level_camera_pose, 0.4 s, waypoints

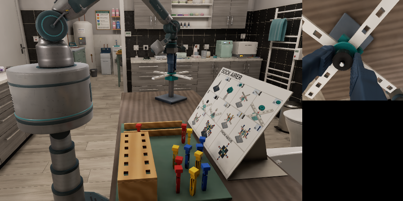R 119 216 1265, 1 100 0, -42 0 -91, 34. Base. Camera 413, 0 31 95, 100 1 0
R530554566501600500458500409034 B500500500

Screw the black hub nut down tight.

R527554569500600501403500476000
